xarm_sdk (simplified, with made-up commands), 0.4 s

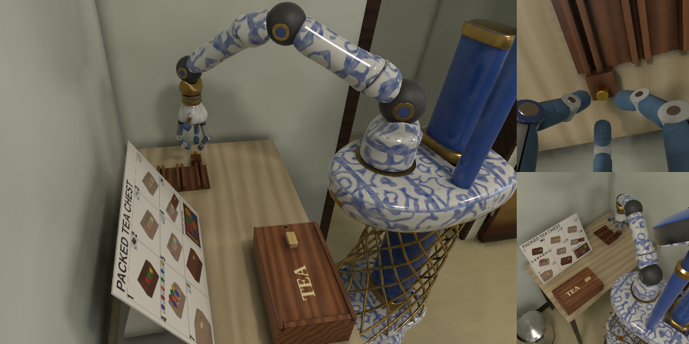R 488 -388 77, -1 1 -100, 57 -82 -2, 28, tips 0 -22 147, 19 11 146, -19 11 147. Base. Camera 731 631 759, -34 -72 -60, -92 39 5
arm.set_servo_cartesian([487.7, -388.0, 77.2, -179.1, -0.1, 34.9])
arm.set_gripper_position(165)
arm.move_thumb(0.0, -21.9, 146.6)
arm.move_index(18.6, 10.8, 146.5)
arm.move_middle(-19.1, 10.7, 146.6)
base.move(0.0, 0.0, 0.0)

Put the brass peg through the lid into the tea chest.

arm.set_servo_cartesian([489.6, -390.6, 71.8, -179.6, 0.1, 34.9])
arm.set_gripper_position(166)
arm.move_thumb(0.0, -21.5, 146.1)
arm.move_index(18.8, 11.1, 146.6)
arm.move_middle(-19.4, 10.8, 146.7)
